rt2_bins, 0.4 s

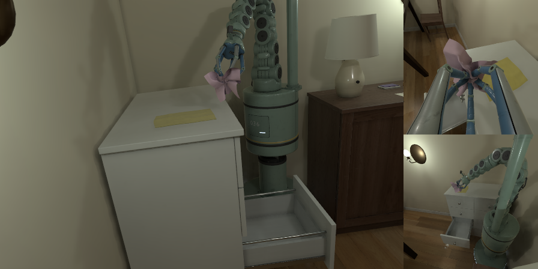R 542 122 725, 74 25 -63, -21 -80 -57, 4, tips 0 -7 189, 9 -3 189, 5 6 189, -6 8 189, -9 -3 189. Camera 1360 754 910, -68 -65 -35, -65 75 -12

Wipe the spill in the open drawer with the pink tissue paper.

0 108 56 134 147 146 110 234 128 128 128 128 128 128 128 128 128 128 128 128 128 128 128
